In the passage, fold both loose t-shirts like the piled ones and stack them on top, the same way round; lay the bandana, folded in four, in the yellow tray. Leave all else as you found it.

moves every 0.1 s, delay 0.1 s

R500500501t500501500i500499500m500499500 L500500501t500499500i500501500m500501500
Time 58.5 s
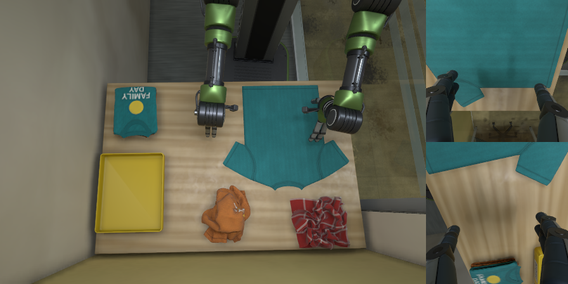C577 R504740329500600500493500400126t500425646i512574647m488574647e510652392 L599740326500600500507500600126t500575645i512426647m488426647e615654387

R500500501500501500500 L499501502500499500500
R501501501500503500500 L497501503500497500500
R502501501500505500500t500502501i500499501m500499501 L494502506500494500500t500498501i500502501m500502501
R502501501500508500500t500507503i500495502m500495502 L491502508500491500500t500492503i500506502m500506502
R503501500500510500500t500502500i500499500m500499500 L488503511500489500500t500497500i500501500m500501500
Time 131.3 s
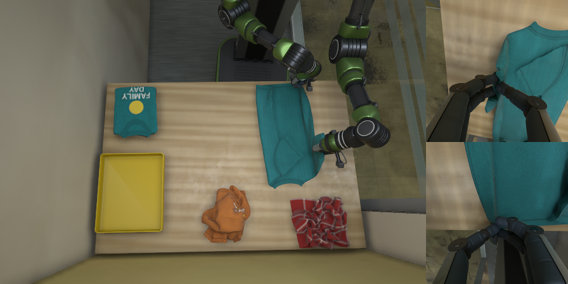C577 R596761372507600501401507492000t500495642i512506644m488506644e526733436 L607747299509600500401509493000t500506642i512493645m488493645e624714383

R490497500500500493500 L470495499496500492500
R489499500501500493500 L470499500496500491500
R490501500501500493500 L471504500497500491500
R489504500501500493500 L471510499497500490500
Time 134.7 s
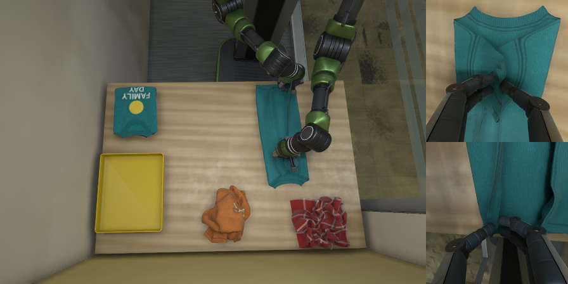C577 R586766371514599501401514492009t500486645i512512646m488513646e519734442 L578765296516599496402516492012t500515645i512486646m488486646e609712383

R501501501499500506500t500497500i500503500m500503500 L503501501500500507500t500505500i500495500m500495500
R500500501499500506500t500497500i500503500m500503500 L503501501500500507500t500505500i500495500m500495500
R501500501499500507500 L502501501500500509500i500496500m500496500
R501500501500500509500m500502500 L501500501500501510500t500504500i500496500m500496500
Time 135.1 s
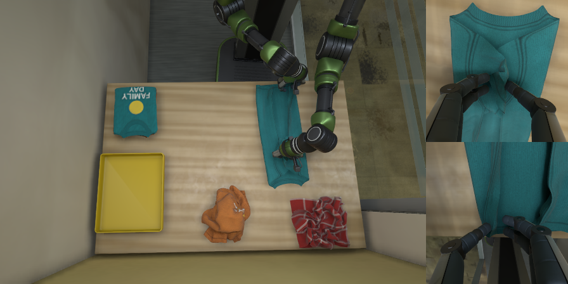C577 R586766371506600500400506492020t500481645i512518647m488518647e521734440 L578765296508600496401507492027t500523646i512479647m488479647e612714384

R500500500499500511500t500499500i500501500 L501500501500501512500
R499500500499500512500t500499500 L500500501500500514500t500503500i500497500m500497500
R498500500499500513500 L500499501499500515500
R498499500499500512500 L499499501499500515500i500498500
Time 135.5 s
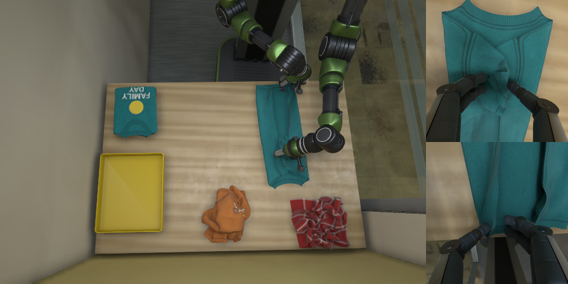C577 R585766371492600499401492492023t500479645i512519647m488520647e524733437 L578765296491600496401491493036t500527646i512474647m488474647e616715385

R499499499499500510500 L500499501499500512500m500499500
R499499500500500507500 L500500502499500509500
R499500500500500504500
hold
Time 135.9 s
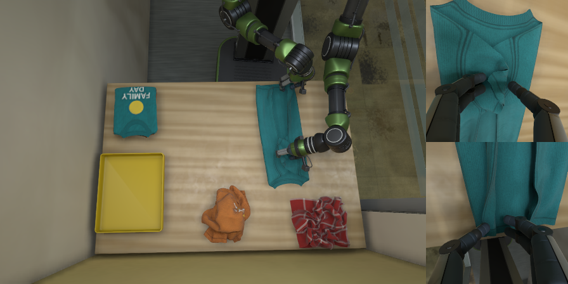C577 R585765370481598499402481492023t500479646i512520647m488520647e527733435 L578764296478597495403478493037t500528646i512473647m488473647e618716386

hold
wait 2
R499501501 L497501500
R498501501 L495501500
R496500500 L491500500
